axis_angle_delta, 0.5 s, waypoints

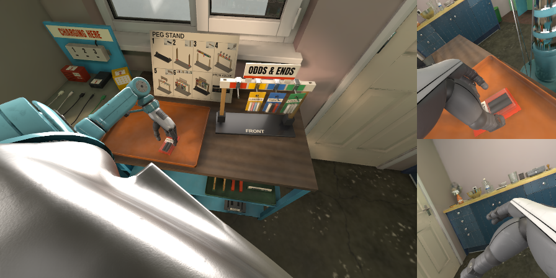R 232 -493 100, 93 16 -34, 25 -93 25, 96, tips 15 -12 123, 21 106 124, 4 106 125. L 298 412 43, -24 -8 -97, -31 95 -1, 39, tips 15 -10 124, 15 -84 126, 6 -44 74. Base. Head 38 55. Camera 108 44 603, 45 35 -82, 62 -79 0

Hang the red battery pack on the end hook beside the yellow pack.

right position: 0.0 0.0 0.0
left position: -0.2 -0.1 -2.2; rotation: 0.68 -0.22 -0.70 0.1; gripper: 3.6; thumb: -0.1 -0.1 0.0; index: 0.0 0.0 0.0; middle: 0.0 0.0 -0.1
base: 0.0 0.1 0.0
head: -0.1 0.0
